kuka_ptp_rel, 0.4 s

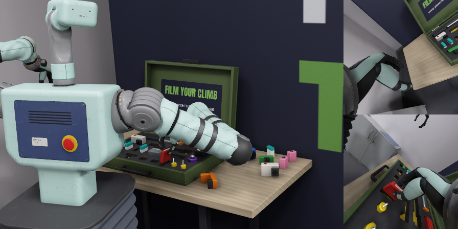R joints 28 55 -28 113 109 -67 -16, 412 -152 94, 1 25 -97, 29 93 24, 9, tips 12 27 104, 17 49 105, 3 49 105. L joints 76 104 -52 130 108 -81 76, 415 312 311, 0 0 -100, -100 0 0, 44, tips 13 -11 105, 18 -68 106, 3 -68 106. Torso joints 282. Base. Camera -1307 -810 780, 90 33 -29, 32 -94 -6

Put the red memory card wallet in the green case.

R: PTP_REL {A1 -1.05, A2 -0.64, A3 0.63, A4 -0.37, A5 0.22, A6 0.75, A7 -1.75}
R: GRIP(0.0)
L: GRIP(44.4)
